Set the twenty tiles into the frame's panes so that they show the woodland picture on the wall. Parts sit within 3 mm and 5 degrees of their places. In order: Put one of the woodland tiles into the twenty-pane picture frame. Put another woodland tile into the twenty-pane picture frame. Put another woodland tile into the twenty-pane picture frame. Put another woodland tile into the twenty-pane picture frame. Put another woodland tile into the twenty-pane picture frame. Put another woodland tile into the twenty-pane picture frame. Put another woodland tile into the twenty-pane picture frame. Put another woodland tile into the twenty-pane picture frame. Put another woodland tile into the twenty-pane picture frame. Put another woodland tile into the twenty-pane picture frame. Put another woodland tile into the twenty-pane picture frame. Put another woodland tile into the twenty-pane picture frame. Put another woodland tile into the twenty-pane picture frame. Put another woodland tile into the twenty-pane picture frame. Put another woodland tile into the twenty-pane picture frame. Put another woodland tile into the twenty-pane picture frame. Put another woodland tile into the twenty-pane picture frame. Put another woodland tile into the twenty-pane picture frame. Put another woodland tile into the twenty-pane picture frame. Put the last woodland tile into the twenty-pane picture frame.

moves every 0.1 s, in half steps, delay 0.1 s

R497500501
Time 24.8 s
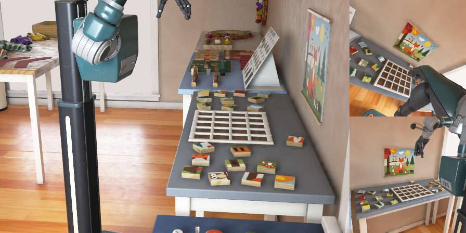C518 R497542705501600501595500470096t515488623i521606624m504606625r487607622l472604602e475485630

Rm500498500
Ri498500500m500481499r500489501l500498501
Ri496500500m500456485r500458494l502476507
Ri495500500m502444462r502436467l506446496
Ri496500500m502457456r503447447l507438468
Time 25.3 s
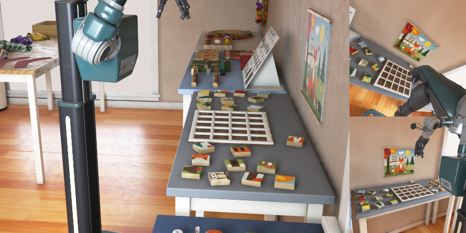C518 R497542705501600501595500470081t515488623i518606624m504563611r488565615l474579609e475485630

Rm502480467r502475452l504460454
Rl502486464
Rm500498493r500500493
Rm500500495r500500498l501500497
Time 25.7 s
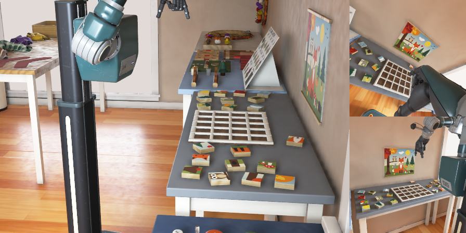C518 R497542705501600501595500470071t515488623i515605624m506543578r490540568l478538564e475485630

R497494501l501500498
R497482501r500500499l501500498e500482500
R497466501e500464500
R497452501l500500498e500454500
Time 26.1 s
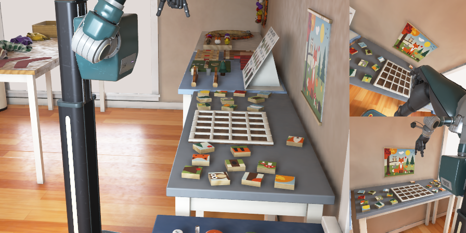C518 R497538705501600501595500470071t515488623i515605624m506544574r490540566l479538562e475481630

R497446501e498454499
R497448501e498456499
R497456501l500501499e500458500
R497460501e500458500
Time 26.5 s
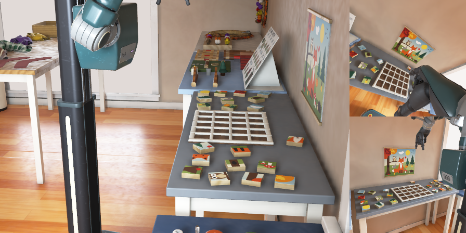C518 R497527705501600501595500470071t515488623i515605624m506544574r490540566l479538560e474472630

R497462501e500458500
R497472501e503460502
R497486501e503476502
hold
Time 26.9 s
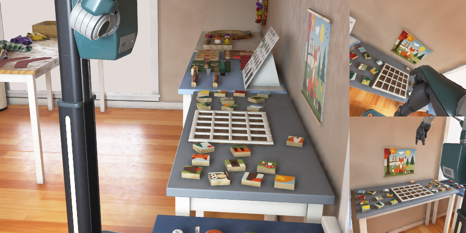C518 R497522705501600501595500470071t515488623i515605624m506544574r490540566l478539560e475464630

hold
hold
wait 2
R500500500
R504500497
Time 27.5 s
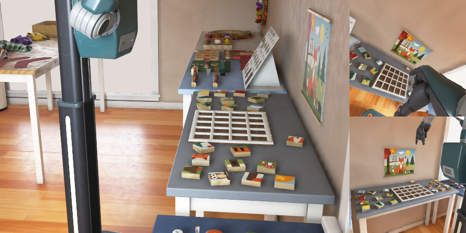C518 R497522705501600501595500470071t515488623i515605624m506544574r490540566l478539560e475464630

R508500493502498501500
R515498490503496499500e522512480
R519498486503494499500e530518475
R525500484504494500500e534522471
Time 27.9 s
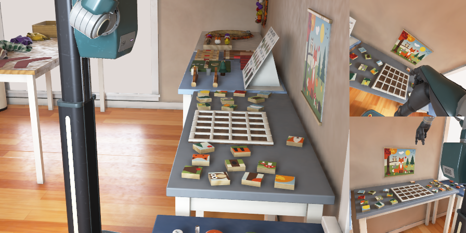C518 R499522703501600502596500472071t515488623i515605624m506544574r490540566l478539560e479467626

R531502481504492500500e538526464
R538506478504492500500e543532460
R542508473506492501500e546538455
R544512470507492499500e551546450
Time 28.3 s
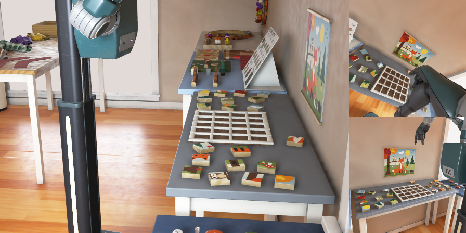C518 R507523698500600505597501477071t515488623i515605624m506544574r490540566l478539560e488473618

R549518466508492498500e553556447
R553524463508492498500e552566444
R555530460507494499500e549574440
R557536456507494499500e546582439
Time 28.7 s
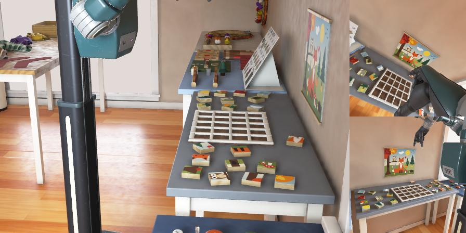C518 R518527690500599511599502483071t515488623i515605624m506544574r490540566l478539560e498487605

R558544454508496498500e542592437
R555554451508498498500e537602438
R553562447508498498500e530610439
R549568445506500497500e521614438
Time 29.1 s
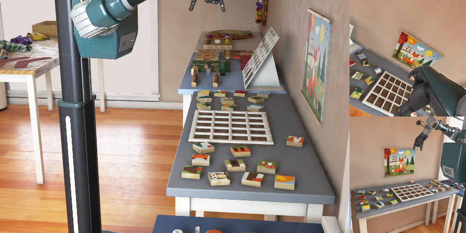C518 R531537680501599517599502486071t515488623i515605624m506544574r490540566l478539560e506508592

R543576444506502497500e510618441
R535584442504502497500e499622444
R529588440502504497500e489626446
R520592440501506498500e478620453
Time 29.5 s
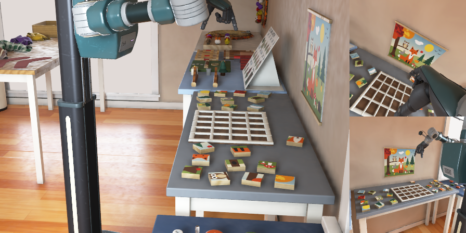C518 R540554667503598521599501485071t515488623i515605624m506544574r490540566l478539560e506534580

R510596441498506499500e467618452
R502598444497506498500e459614459
R495596444497508498500e450608463
R485594446496508500500e442600465
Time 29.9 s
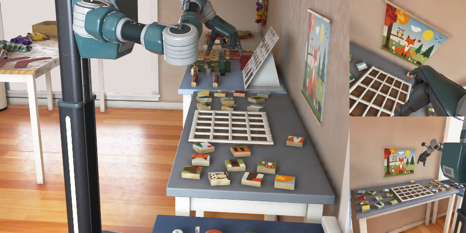C518 R541577652505598520598499480071t515488623i515605624m506544574r490540566l478539560e497558571

R476590448493506501500e437592469
R471586449492506502500e434584475
R466580454492506502500e430574477
R463574456490506501500e431564480
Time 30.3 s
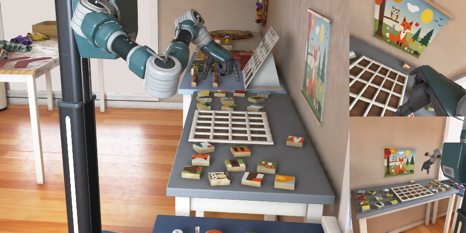C518 R536594641504599515597500476071t515488623i515605624m506544574r490540566l478539560e483576566

R458566460490506501500e432554483
R458560465489504503500e435546484
R459552468489504503500e439538486
R461546471491504504500e445530488
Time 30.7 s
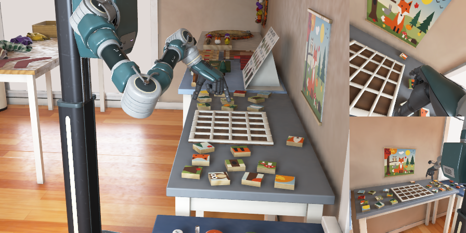C518 R528608632503600508596499473071t515488623i515605624m506544574r490540566l478539560e469586563

R464538475492502502500e449524490
R468530480492502502500e455520491
R470524483e460514494
R476518489495500502500e469510494
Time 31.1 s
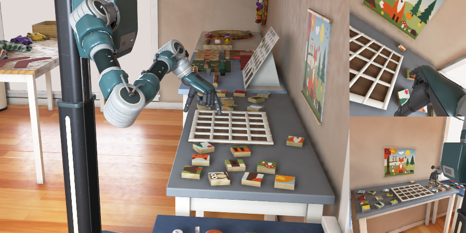C518 R520616627501600502596500471071t515488623i515605624m506544574r490540566l478539560e460591562

R483512493e480506495
R490508497497502501500
R494504499
hold
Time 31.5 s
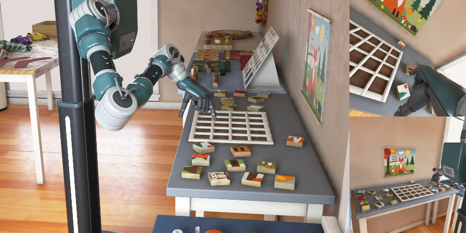C518 R517618625500600500595500470071t515488623i515605624m506544574r490540566l478539560e457592561

hold
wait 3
R499498506
hold
hold
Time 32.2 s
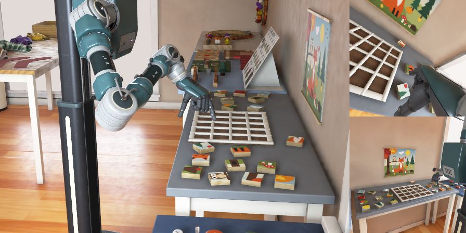C518 R517618625500600500595500470071t515488623i515605624m506544574r490540566l478539560e457592562

hold
B500499502
B500496509
B499490522
B499484537
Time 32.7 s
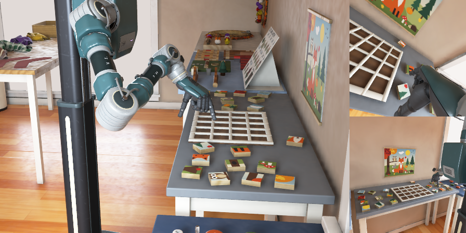C518 R517618626500600500596500472071t515488623i515605624m506544574r490540566l478539560e459592561

B499478550
B499474560
B499470568
B500468574
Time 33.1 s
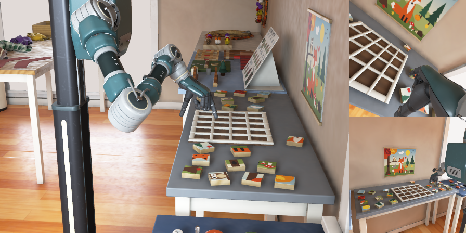C518 R519618630500600500599500487071t515488623i515605624m506544574r490540566l478539560e473592557

B500467576
B500468575
B500470571
B500472564
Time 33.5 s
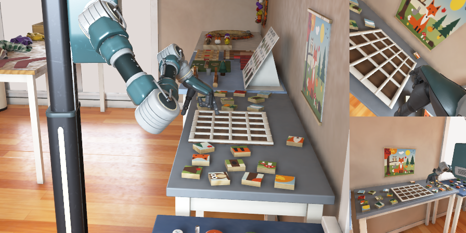C518 R521618638500600500600500509071t515488623i515605624m506544574r490540566l478539560e493592557

B499476555
B499481545
B499487532
B500493518
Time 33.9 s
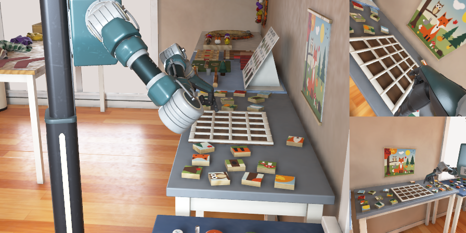C518 R521618643500600500597500525071t515488623i515605624m506544574r490540566l478539560e505592558

hold
hold
hold
hold
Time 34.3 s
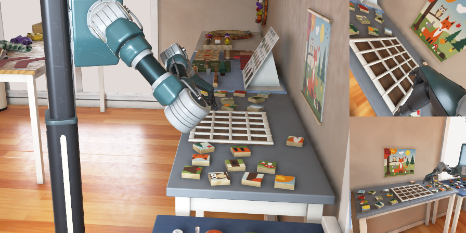C518 R521618645500600500596500526071t515488623i515605624m506544574r490540566l478539560e505592559

hold
R502508485500498500500t500505501i500490501
R503516465500494500500t500510501i500485501
R510530432500488500500t500511501i500484501
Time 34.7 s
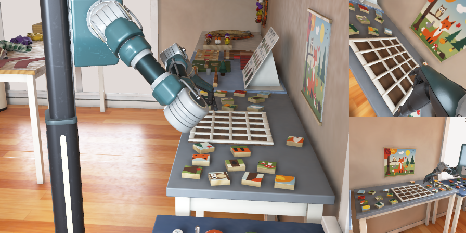C518 R522619642500600500596500528066t515490624i515600625m506544574r490540566l478539560e503590553

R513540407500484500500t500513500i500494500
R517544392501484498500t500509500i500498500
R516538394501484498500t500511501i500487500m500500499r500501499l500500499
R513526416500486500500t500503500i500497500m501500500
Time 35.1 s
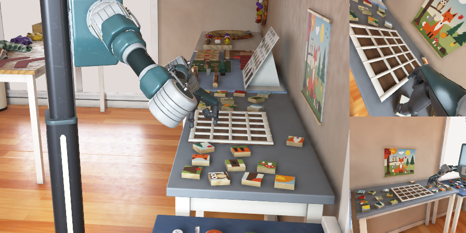C518 R525627622500600500592500538047t515504624i515589625m506544574r490540566l478539560e491572528

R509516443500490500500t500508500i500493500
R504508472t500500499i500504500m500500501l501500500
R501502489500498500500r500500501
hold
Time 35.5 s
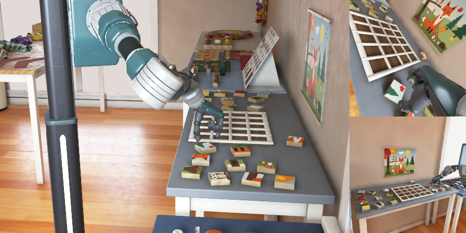C518 R526630611500600500590500544038t515510624i515583625m506544574r490541565l479539559e486563522

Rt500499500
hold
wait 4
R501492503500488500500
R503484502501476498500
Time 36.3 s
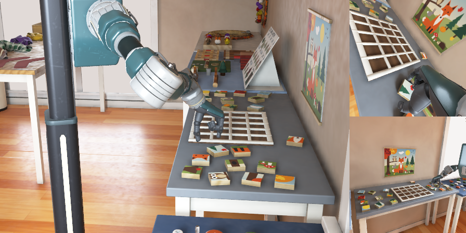C518 R526630611500600500589500545041t515508624i515585625m506544574r490541566l479539559e486562521

R507484499501460498500
R510490499500446500500
R513494498500442500500
R512494500500446500500
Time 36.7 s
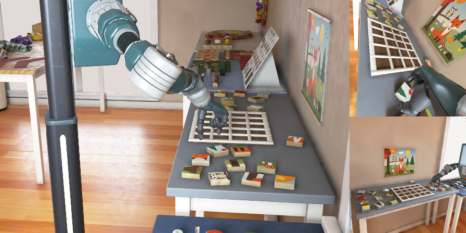C518 R528628611500600500570500571041t515508624i515585625m506544574r490541566l479539559e486555519

R512496500501450498500
R509498500501450498500
R509500500500452500500
R509500500500450500500
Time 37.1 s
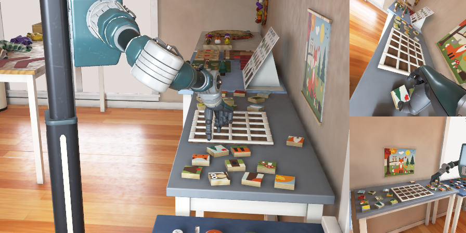C518 R531627610500600500540500592041t515508624i515585625m506544574r490541566l479539559e488553520

R512502500500444500500
R512504500500440500500
R512510502501434498500
R512516502501430498500e541530534
